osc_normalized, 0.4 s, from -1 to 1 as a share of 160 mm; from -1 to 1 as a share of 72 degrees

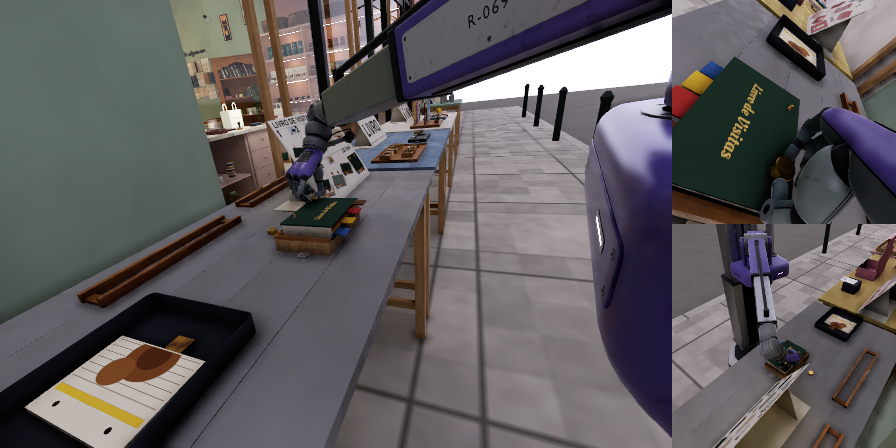R 673 -246 861, -1 0 -100, -1 100 0, 8, tips 17 27 104, 18 65 105, 6 36 87, -9 31 79, -18 32 70. Base. Camera 176 306 1107, 57 -73 -39, -81 -57 -12

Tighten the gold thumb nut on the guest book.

[-0.002, -0.013, -0.001, -0.005, -0.002, -0.660, 1.00, 0.005, 0.064, -0.022, 0.012, -0.053, -0.030, 0.001, -0.019, -0.040, 0.002, -0.009, -0.030, 0.013, -0.006, -0.039, 0.000, 0.000, 0.000]
